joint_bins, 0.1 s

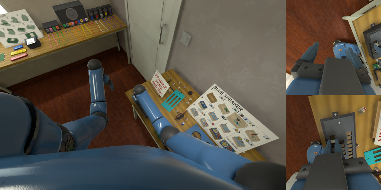R joints -39 24 69 -5 -79 -3, 519 115 837, 23 8 -97, 66 -74 10, 13. L joints 19 21 94 0 -114 -19, 522 368 942, 0 0 -100, 0 -100 0, 94. Torso joints 732. Base. Camera 97 12 1642, 50 9 -86, 17 -98 0

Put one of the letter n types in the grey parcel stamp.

128 128 128 128 128 128 31 128 128 128 128 128 128 255 128 128 128 128
